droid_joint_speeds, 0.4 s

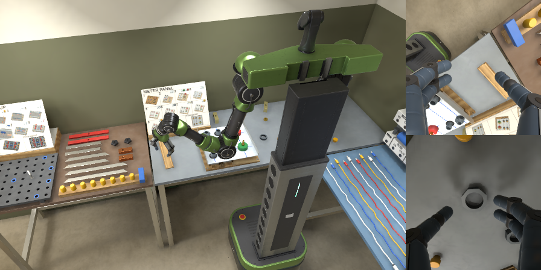R joints 35 32 54 40 -87 89, 592 -486 59, 0 0 -100, -59 -81 0, 60, tips 0 -39 146, 12 37 147, -12 38 146. L joints 86 8 126 24 -100 153, 151 634 262, 0 0 -100, 67 74 0, 64, tips 0 41 145, 12 -40 146, -12 -40 146. Torso joints 718. Base. Camera -1006 660 1423, 72 -15 -68, -22 -98 -2

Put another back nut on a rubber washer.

[0.01, 0.06, -0.31, 0.03, 0.18, -0.17, 0.53, 0.000, 0.000, 0.000, 0.000, 0.000, 0.000, 0.000, 0.000, 0.000, 0.00, 0.00, 0.00, 0.00, 0.00, 0.00, 0.49, 0.000, 0.000, 0.000, 0.000, 0.000, 0.000, 0.000, 0.000, 0.000, 0.000, 0.000, 0.000, 0.000]
